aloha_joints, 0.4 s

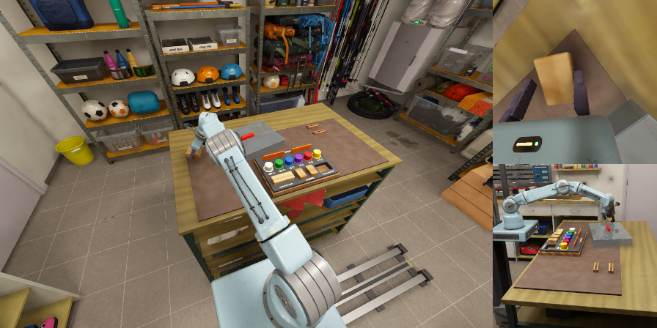R joints -12 69 -19 46 33 67 82, 807 153 48, 25 44 -86, 88 -48 1, 64. Torso joints 582. Base. Camera 16 157 672, 66 -24 -71, -35 -94 0
[-0.211, 1.206, -0.331, 0.799, 0.578, 1.170, 1.435, 0.89, 0.582, 0.000, 0.000, 0.000]

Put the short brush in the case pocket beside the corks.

[-0.211, 1.205, -0.331, 0.800, 0.578, 1.170, 1.434, 0.61, 0.582, 0.000, 0.000, 0.000]
